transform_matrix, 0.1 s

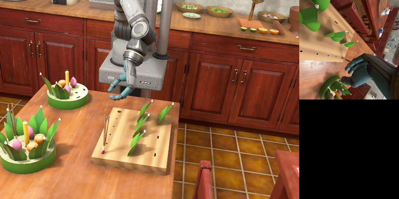R 567 48 178, 19 -71 -67, 76 54 -37, 18, tips 12 24 104, 18 54 105, 3 54 106. Camera 1451 230 678, -87 -6 -49, -12 99 9
matrix: -0.627 0.756 0.186 0.567 0.442 0.542 -0.714 0.048 -0.641 -0.366 -0.675 0.178; gripper: 0.018; thumb: 0.012 0.024 0.104; index: 0.018 0.054 0.105; middle: 0.003 0.054 0.106

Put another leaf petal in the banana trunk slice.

matrix: -0.703 0.628 0.333 0.589 0.297 0.685 -0.666 0.092 -0.646 -0.369 -0.668 0.171; index: 0.018 0.055 0.105
